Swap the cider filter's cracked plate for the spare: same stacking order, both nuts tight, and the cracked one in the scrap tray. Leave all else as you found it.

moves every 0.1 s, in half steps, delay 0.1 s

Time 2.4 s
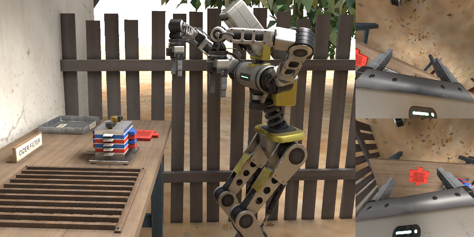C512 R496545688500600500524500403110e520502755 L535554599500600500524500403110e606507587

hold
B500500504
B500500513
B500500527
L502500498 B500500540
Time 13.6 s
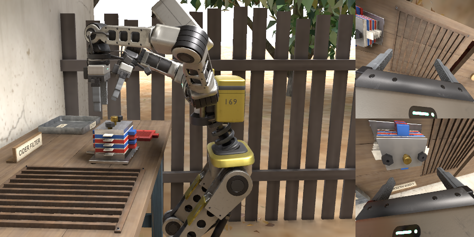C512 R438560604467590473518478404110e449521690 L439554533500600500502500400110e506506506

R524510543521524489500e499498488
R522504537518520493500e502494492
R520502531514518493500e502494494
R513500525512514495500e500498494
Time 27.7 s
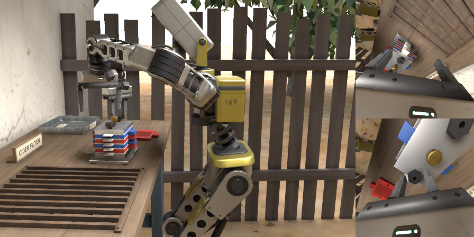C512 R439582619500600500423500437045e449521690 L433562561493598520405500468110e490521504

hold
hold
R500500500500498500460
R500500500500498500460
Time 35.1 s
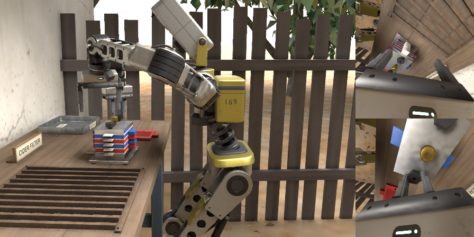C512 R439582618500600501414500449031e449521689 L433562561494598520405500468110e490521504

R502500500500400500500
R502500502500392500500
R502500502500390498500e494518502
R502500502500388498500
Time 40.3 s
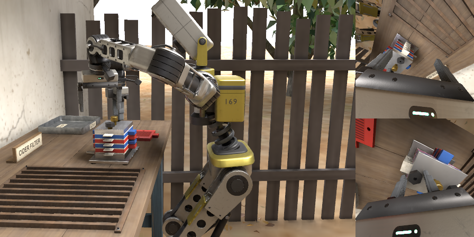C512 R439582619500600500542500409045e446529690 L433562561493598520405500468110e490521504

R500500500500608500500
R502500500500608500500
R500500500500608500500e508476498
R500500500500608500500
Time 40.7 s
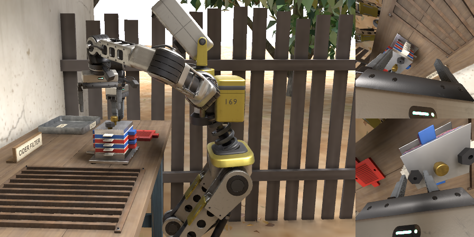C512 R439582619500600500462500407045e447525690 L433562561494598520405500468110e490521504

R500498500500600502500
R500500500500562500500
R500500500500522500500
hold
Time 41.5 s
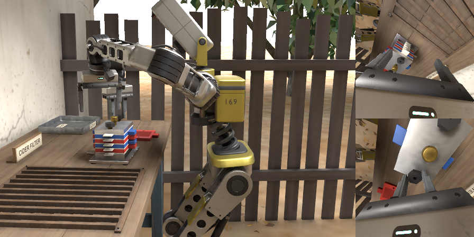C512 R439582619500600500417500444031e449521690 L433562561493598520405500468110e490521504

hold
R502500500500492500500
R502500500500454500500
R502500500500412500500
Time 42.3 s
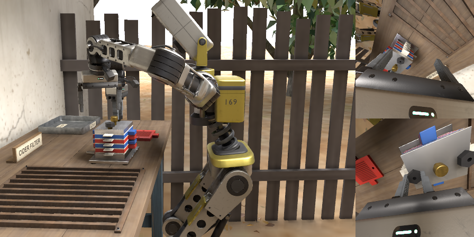C512 R439581618500600500487500401031e447525690 L433562561494598520405500468110e490521504

R502500502502390498500e494518498
R502500502500390500500
R502500504502390500500
R502500504502392498500e498510502
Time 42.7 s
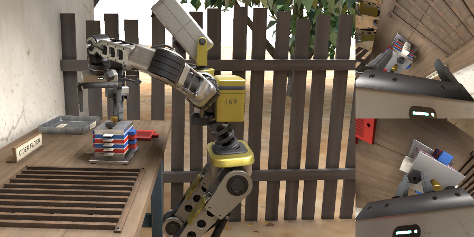C512 R439581618500600500564500423031e446529690 L433562561493598520405500468110e490521504

R502500504502392500500
R502500504502392500500
R500500504502390500500
R500500504502390500500
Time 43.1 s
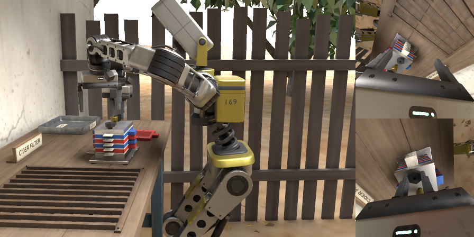C512 R439581618500600500600500494031e445533690 L433562561494598520405500468110e490521504

R500500504502392500500e498510500
R500500504502392500500
R500500504502390500500
R498500504502390500500e498510500
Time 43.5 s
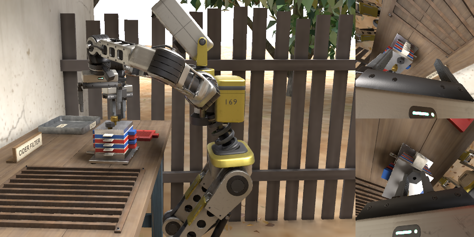C512 R439581618500600500572500569030e444536690 L433562561493598520405500468110e490521504

R498500504502392500500
R498500504500392500500
R498500504500392500500
R498500502502392502500e500502500
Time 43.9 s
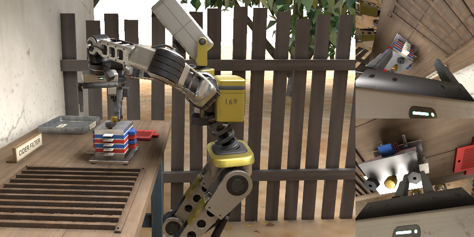C512 R439581618500600500499500600030e444539689 L433562561493598520405500468110e490521504

R498500502500392500500
R498500502500392500500
R498500502500392500500
R498500500500398500514
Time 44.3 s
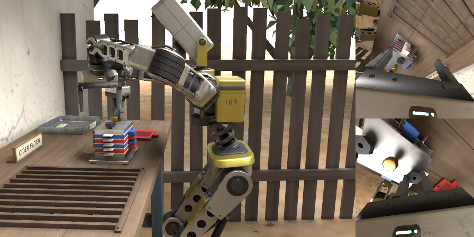C512 R439581618500600500426500567031e444540689 L433562561493598520405500468110e490521504

R498500500500436500500
R500500500500478500500
hold
hold
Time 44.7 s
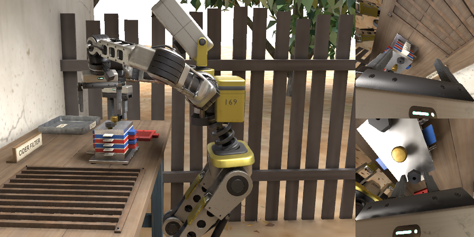C512 R439581619500600500406500534045e443542689 L433562561493598520405500468110e490521504

hold
R500500500500544500500e502486504
R500500500500588500500
R500500500500604500500
R500500500500604500500
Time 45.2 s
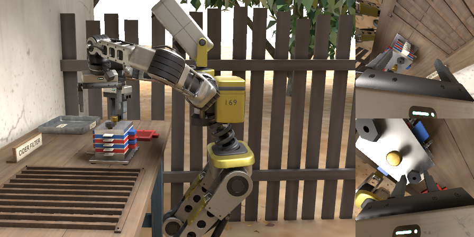C512 R439581619500600500422500563045e444540689 L433562561494598520405500468110e490521504

R500500500500604500500
R500500500500604500500
R500500500500604500500e502482502
R500500500500604500500
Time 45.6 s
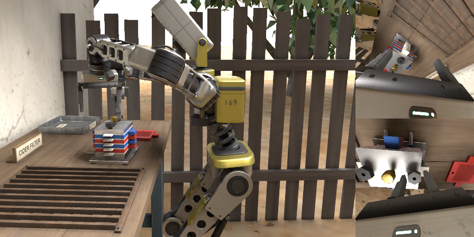C512 R439581619500600500490500599045e444539689 L433562561493598520405500468110e490521504

R500500500500604500500
R500500500502604500500
R500498500502604500500
R500500500500604502500
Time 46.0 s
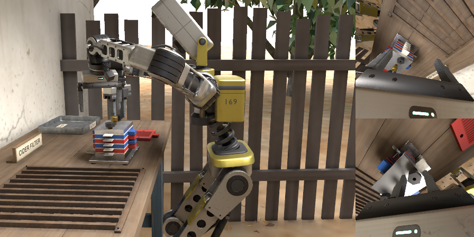C512 R439581619500600500564499577045e444536690 L433562561494598520405500468110e490521504

R500500500500606502500e504482506
R500500500500604500500
R500500500500604500500
R500500500500604500500
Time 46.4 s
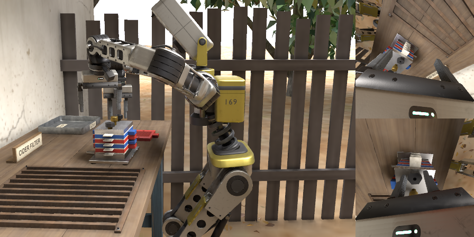C512 R439581619500600501600500509045e445533690 L433562561494598520405500468110e490521504

R500500500500604500500e504482502
R500500500500604500500
R500500500500604500500
R500500500500604500500
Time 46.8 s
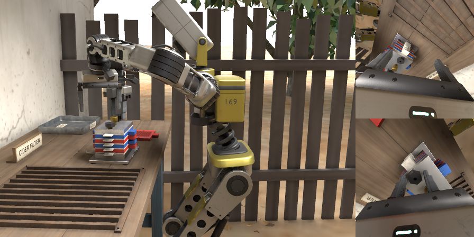C512 R439581619500600501576500435045e446530690 L433562561493598520405500468110e490521504

R500500500500604502500e506480502
R500500500500598502500
R502500500500560500500
R500500500500520500500
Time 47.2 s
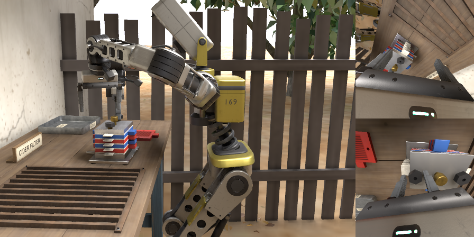C512 R439581619500600501509501400045e447527690 L433562561494598520405500468110e490521504

R500500500500504500500
hold
R500500500
R500500500500498500460
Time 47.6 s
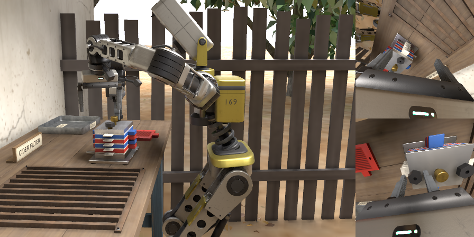C512 R439581619500600501499501400045e447526690 L433562561493598520405500468110e490521504

R500500500500500500460
R500500500500500500467
hold
R500500502500492500500
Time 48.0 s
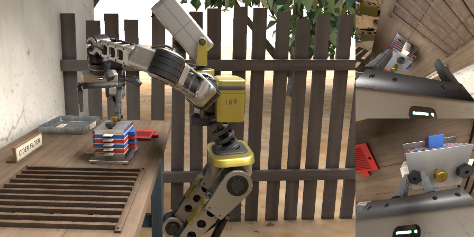C512 R439581618500600500500500400031e447527690 L433562561493598520405500468110e490521504

R500500502500454500500
R500500502500414500500e496512498
R500500502500398500500
R500500502500394500500
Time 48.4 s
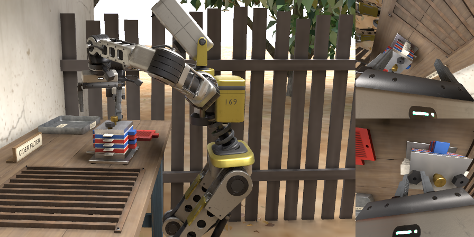C512 R439581618500600500533500406031e446528690 L433562561493598520405500468110e490521504

R500500502500394498500e496516498
R500500502500394498500
R500500502500392500500
R500500502500392500500e498510500
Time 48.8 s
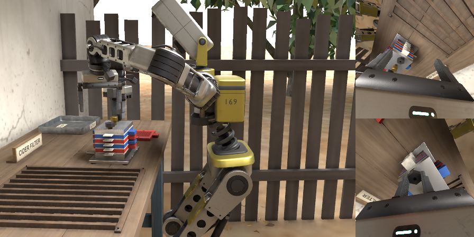C512 R439581618500600500591500458031e445532690 L433562561493598520405500468110e490521504

R500500502502394498500
R500500502502394500500
R500500502500394500500
R500500502502394498500
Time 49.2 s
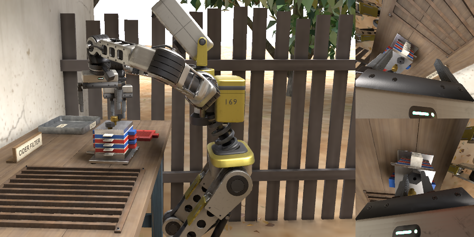C512 R439581618500600500593500537031e445535690 L433562561493598520405500468110e490521504

R500500502502394500500e498508496
R500500502500392500500
R500500502502392500500
R500500502502394500500
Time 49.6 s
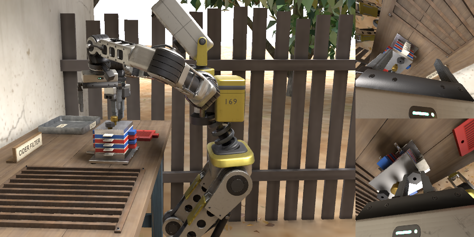C512 R439581618500600500537500593031e444538690 L433562561493598520405500468110e490521504

R500500502502394500500e500502498
R500500502502394500500
R500500502502394500500
R500498502502392500500
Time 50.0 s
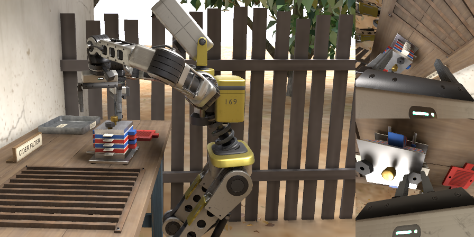C512 R439581618500600500459500591031e444540689 L433562561494598520405500468110e490521504

R500498502502392500500
R500498502502402500500e500500500
R500496502502438500500
R500492502
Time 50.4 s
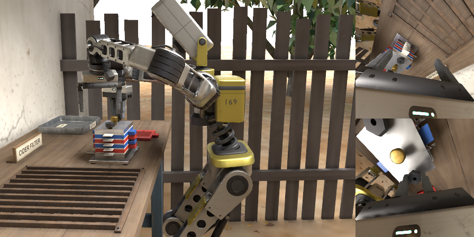C512 R439581618500600500406500535031e444542689 L433562561493598520405500468110e490521504

hold
hold
hold
R500490502
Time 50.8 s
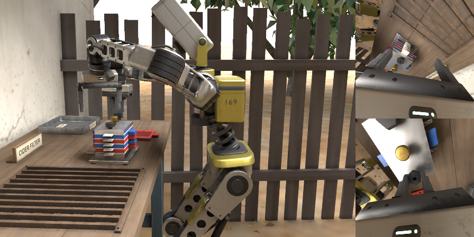C512 R439580618500600500403500526031e444541689 L433562561493598520405500468110e490521504

R500482504500504500500
R502482510500520500500e504472510
R503486516500540500500e509462524 L500500502500504500460
R503494528500564500500 L503506516496526500460
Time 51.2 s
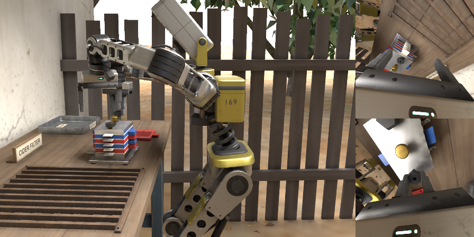C512 R439577619500600500405500532031e444538690 L433562561493598520405500468110e490521504

R504502536500584500500 L506512532494554498460
R504506540500592500500 L506516544490574498474
R504506540500592500500e512492541 L508520548488586501500e454484534
R504508540500592500500e514490541 L508520550490590502500e454484538
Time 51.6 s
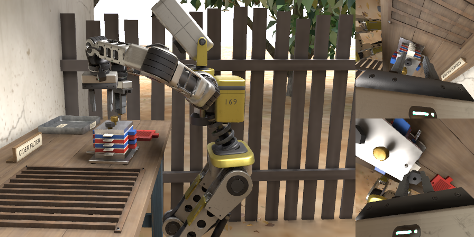C512 R440577627500600500438500579031e446535697 L434564567501599516400500504044e484520508

R504510538500594500500e516494539 L507520552490590504500e456490538
R504514536500594500500e514498537 L505520552490590506500e456496540
R504520534500592500500e514500535 L505518552492592508500e460498538
R504526532500592500500e514502531 L502520550494592508500e464500536
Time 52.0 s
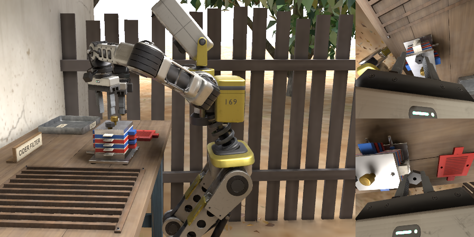C512 R441580635500600500504500600031e450534706 L436568578505600505425500566044e474517516

R503532528500594500500e511506527 L502524548496590508500e468504532
R501544524500594500500e509512524 L500534534498586506500e473516519
R501554518500592500500 L501542516500578504500e482524505
R501564514500592500500 L500544504500552502500
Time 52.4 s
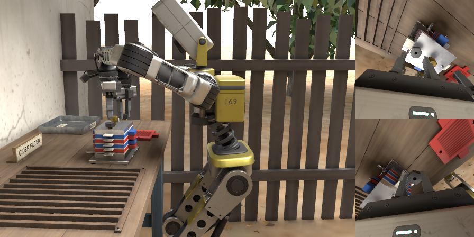C512 R441587642500600500568500573031e452535713 L436574588501600500484500599044e466519523

R503570512500592500500 L500538500500524502500
R502574510500586500500 L500526500
R500574508500576500500 L500512500
R500564506500548500500 L500504500
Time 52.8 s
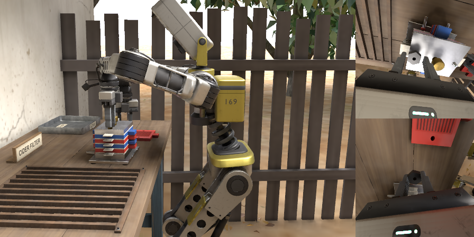C512 R442602644500600500599500513031e453542715 L436582589500600500510500600044e465523523

R500550502500522500500e498518498
R500530500
R500514500500502500514 L500500500500500500460
R500506500 L500500500500500500460
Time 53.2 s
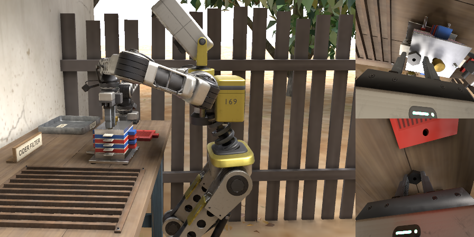C512 R442614645500600500599500490031e452547715 L436583589500600500509500600044e464523523

L500500500500500500460
L500500504502500500490
L500500504502500500490
L500500504502500500490
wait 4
R500468500 L500500504502456500500
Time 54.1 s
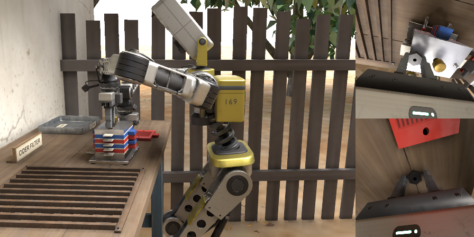C512 R442614645500600500599500490045e452547715 L436583588500600499509501600030e465523523

R500438496498500500504 L500500504502412500500e504486504
R499436476488500503500 L500500502502396500500
R496446454480500503500 L500500502502394500500e506482504
R493456442474500501500 L500500502502394502500
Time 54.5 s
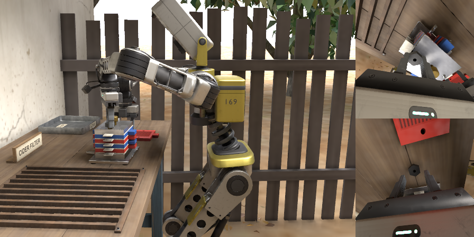C512 R442604643499600496599500490049e453543716 L436583589500600499459501591030e465521523

R493466444474500501500 L500500502502394502500
R498482466484500501500 L500500500502394502500e508482504
R499494488 L500500500500394502500
L502500500500394502500e510478505
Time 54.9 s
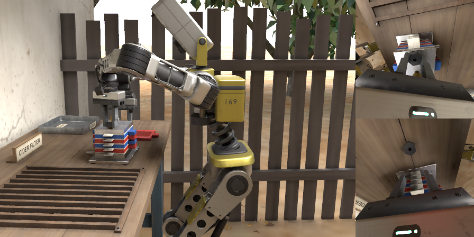C512 R440597632498598480599500490049e452542714 L436583589500600500406501533030e466517524

L502500500500396502500
L502500500500396502500e508478508
L502500500500394502500
L504500500500394502500e510474509
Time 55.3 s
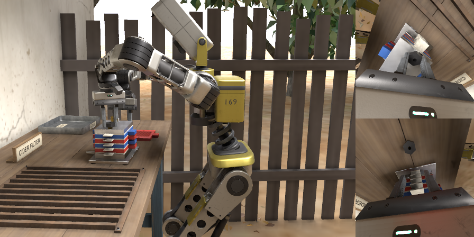C512 R440597632498598480599500490049e452543714 L436583589500600500410500456030e468513526

L504500500500396500500
L504500500498396500500e511474513
L504500500498396500500
L506500500500394500500e513472515
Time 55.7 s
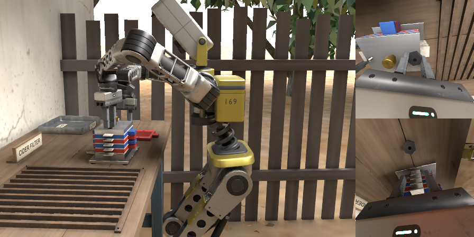C512 R440597632498598480599500490049e452543714 L435582589500600500469500405030e470508528

L506500500500394500500e506486508
L506500502500396500500
L506500502500396500500e500500502
L504500502500394500500e498502500
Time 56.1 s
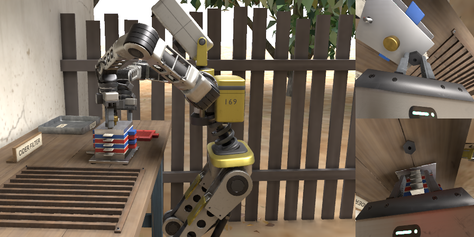C512 R440597632498598480599500490049e452543714 L435582588500600500547500412030e472504530

L504500502500394500500e498502500
L504500504500396500500
L504500504500404500514
L504500504500440500500
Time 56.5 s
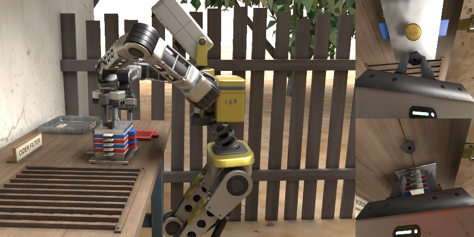C512 R440597632498598480599500490049e452543714 L436582588500600500596500472030e472504530

L502500504500478500500
hold
hold
hold
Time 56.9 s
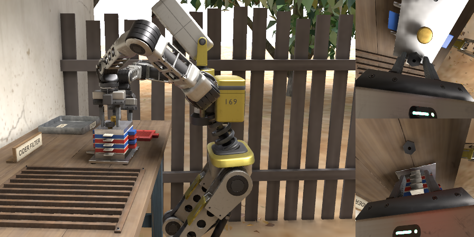C512 R440597632498598480599500490049e452543714 L436582589500600500600500499044e472502532

L500498500500546500500
L500500500500592500500e491522484
L500502498500606500500
L500500498500608500500
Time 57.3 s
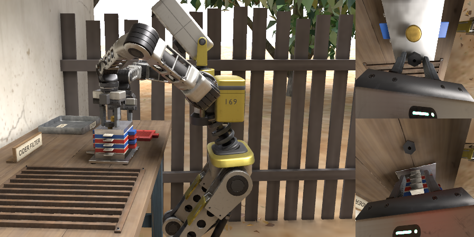C512 R440597632498598480599500490049e452543714 L436582589499600500590500456044e471505530

L500500500500608498500e489524489
L500500500500606500500
L500500500500608500500
L500500500500608500500e492520492
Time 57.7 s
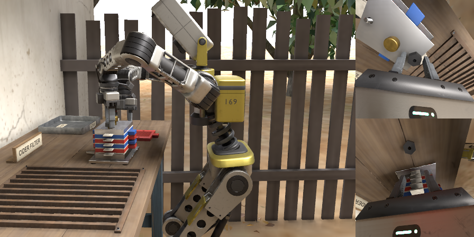C512 R440597632498598480599500490049e452543714 L436582589500600500530500405044e469510526

L500500500500608500500
L502500502498608500500
L500502500500606500500e494518494
L500500500500606500500
